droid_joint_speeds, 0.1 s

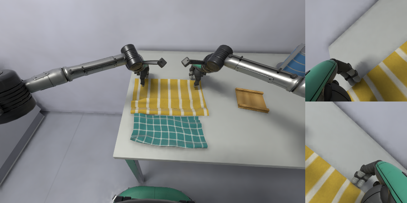R joints 75 42 -82 87 47 -56 50, 616 -168 38, 0 0 -100, 100 8 0, 44, tips 15 17 124, 24 76 125, 6 76 125, -10 40 67, -22 39 60. L joints 76 30 -84 83 42 -62 58, 613 74 36, 0 1 -100, -100 8 0, 43, tips 15 -18 124, 23 -76 125, 6 -76 125, -10 -40 66, -22 -39 60. Torso joints 263. Base. Head 3 46. Camera 124 4 490, 62 4 -79, 5 -100 -1

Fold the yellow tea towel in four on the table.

[0.01, -0.10, 0.01, -0.19, 0.04, 0.04, -0.09, 0.54, 0.000, 0.000, 0.000, 0.000, 0.000, 0.000, 0.000, 0.000, 0.000, 0.000, 0.000, 0.000, 0.000, 0.000, 0.000, 0.01, -0.10, 0.02, -0.24, 0.05, 0.08, -0.12, 0.54, 0.000, 0.000, 0.000, 0.000, 0.000, 0.000, 0.000, 0.000, 0.000, 0.000, 0.000, 0.000, 0.000, 0.000, 0.000, 0.000, 0.000, 0.000, 0.00, 0.00, 0.00]
